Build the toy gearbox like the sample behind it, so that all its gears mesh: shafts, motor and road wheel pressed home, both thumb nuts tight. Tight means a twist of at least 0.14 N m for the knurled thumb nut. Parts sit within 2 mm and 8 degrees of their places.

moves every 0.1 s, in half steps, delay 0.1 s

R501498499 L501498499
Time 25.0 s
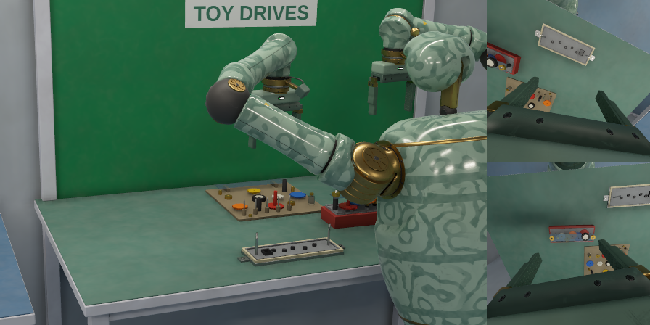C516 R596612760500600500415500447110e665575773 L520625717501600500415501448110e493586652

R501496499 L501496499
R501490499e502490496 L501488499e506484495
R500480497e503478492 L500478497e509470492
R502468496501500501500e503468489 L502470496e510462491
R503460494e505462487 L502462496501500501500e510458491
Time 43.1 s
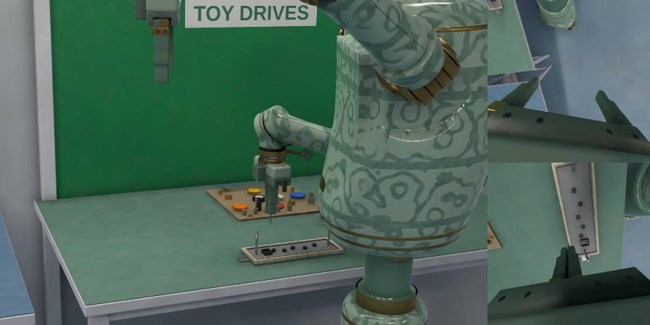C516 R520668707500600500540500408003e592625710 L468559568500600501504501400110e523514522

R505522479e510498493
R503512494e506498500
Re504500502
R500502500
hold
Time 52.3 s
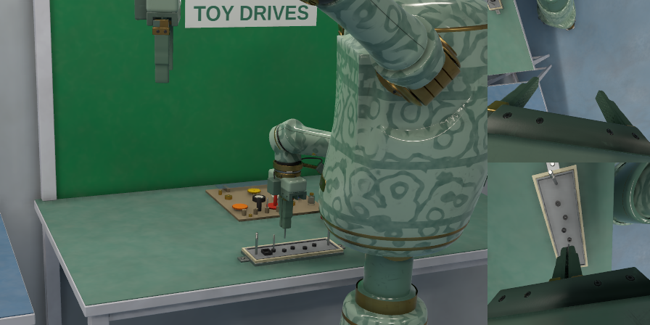C516 R527673703500600500541500409003e600622709 L468559568500600501504501400110e523514522

Re501500501
hold
hold
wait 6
R499518501
R499534501
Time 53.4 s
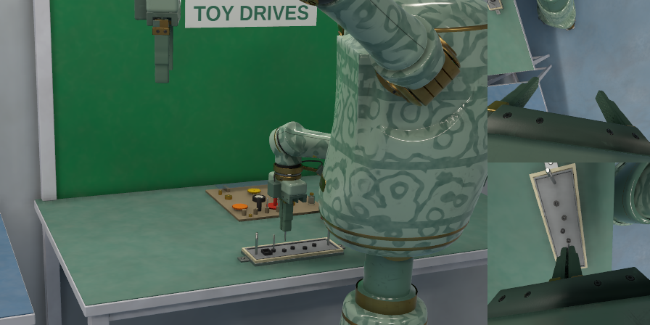C516 R527674703500600500541500409003e600622709 L468559568500600501504501400110e523514522

R500530500
R500516500
R501508499
hold
hold
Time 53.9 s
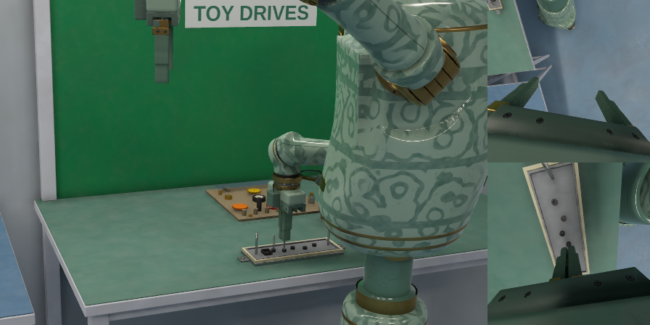C516 R527680703500600500541500409003e600622710 L468559568500600501504501400110e523514522

hold
R500506500
R500512500
R500512500
hold
hold
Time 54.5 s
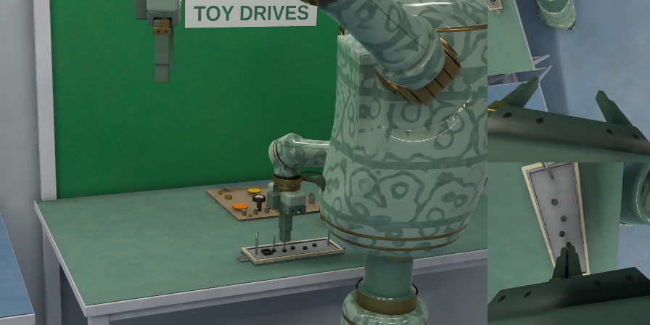C516 R527681703500600500541500409003e599622710 L468559568500600501504501400110e523514522

R500504500499500501510
R500500500
R500498500
R500496500
hold
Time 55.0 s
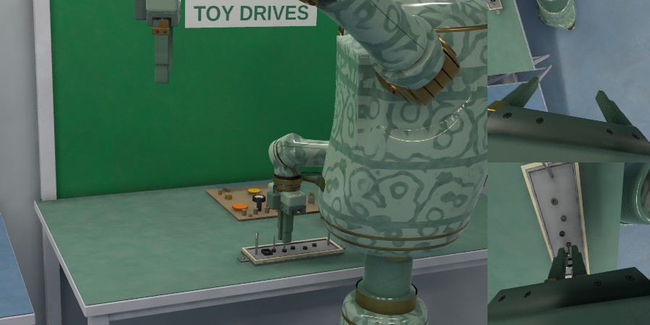C516 R527681703499600499542500409013e600621711 L468559568500600501504501400110e523514522

hold
hold
R501492501
R501480501
R500458508
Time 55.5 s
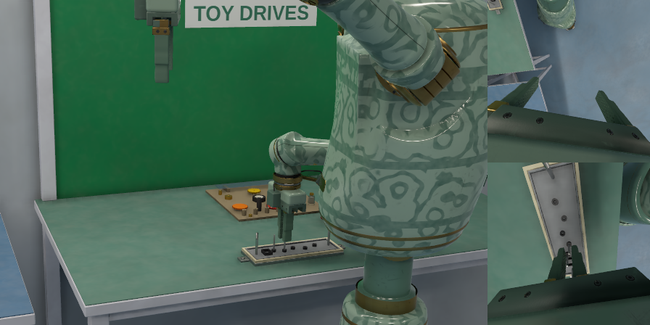C516 R527679704499600499541500409013e600621710 L468559568500600501504501400110e523514522

R498440524
R493444555500508500500e490504509
R492456583501514499506
R490470599501518499500
R488484606500518500500
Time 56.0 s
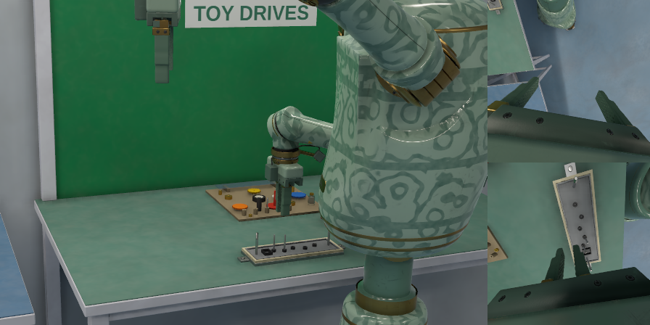C516 R525666720499600500533500406019e597621716 L468559568500600501504501400110e524514522

R490494607500518500500e480492543
R488498606500518500500e476494539
R490502604500518500500e474494537
R490506607501518499500e472494537
R490510607501518499500e466494534
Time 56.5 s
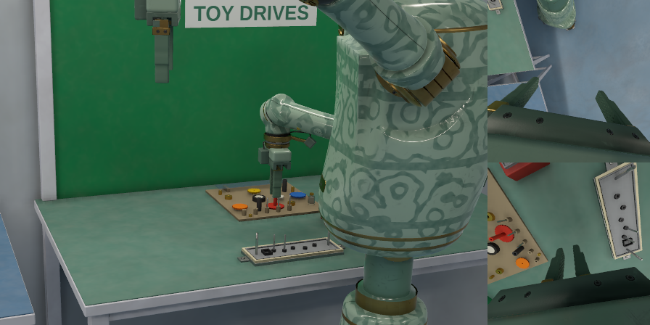C516 R522666748500600499517499401019e590619727 L468559568500600501504501400110e524514522

R490514604501518501500e465494532
R490520599501518501500e462494529
R492524589503516500500e461494528
R494526565503510500500e470496517
R498526537
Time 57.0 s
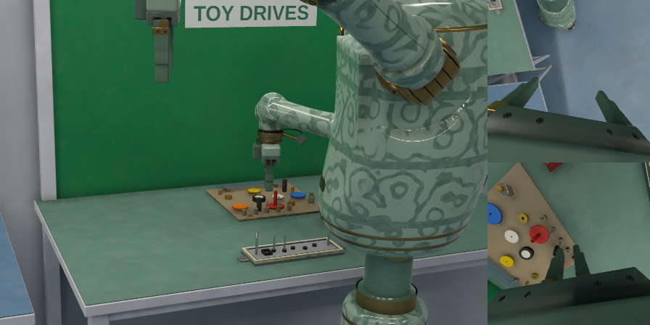C516 R519671773499600498502498400019e580618734 L468559568500600501504501400110e524514522

R501520516
R501512504
hold
hold
hold
hold
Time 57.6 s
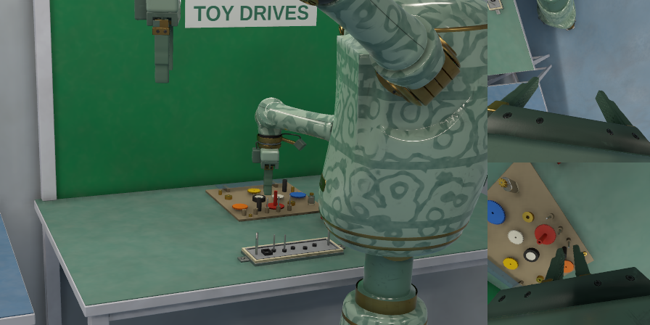C516 R519675775499600499503500400019e579618734 L468559568500600501504501400110e523514522

hold
hold
R500500500
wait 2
R501508499
R503520500
R501526501
R500528500
R500522500
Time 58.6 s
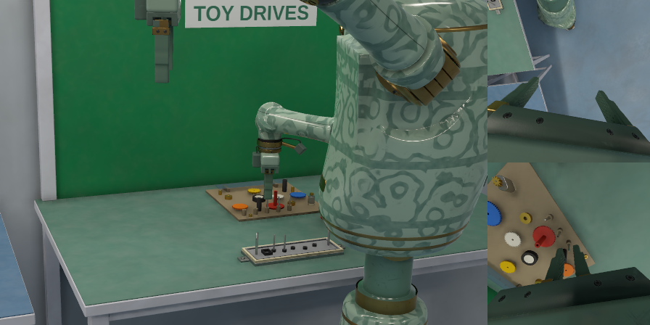C516 R519679775499600500502500400019e578618734 L468559568500600501504501400110e523514522

R501512499
hold
hold
R500500500500500500482
hold
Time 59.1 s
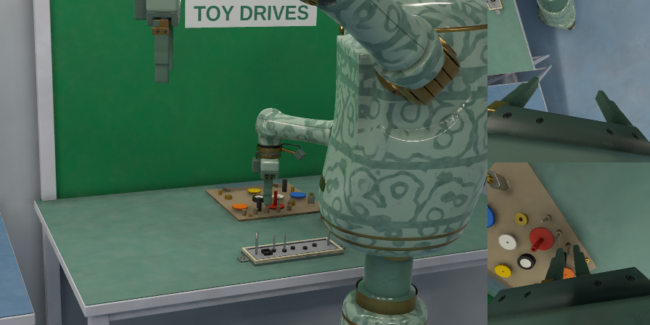C516 R519681775499600500503500400019e578619733 L468559568500600501504501400110e523514522

hold
hold
hold
hold
R500480500
R501458499
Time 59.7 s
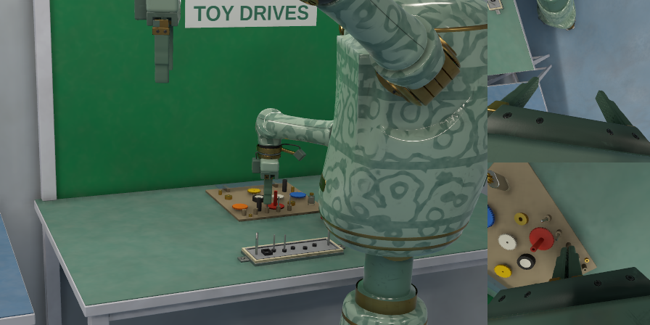C516 R519680775499600500503500400003e578619734 L468559568500600501504501400110e523514522

R505436487
R510426469
R518440443499494499500e537500487
R525460418499486499500e545504472
R527478405499484499500e551504464
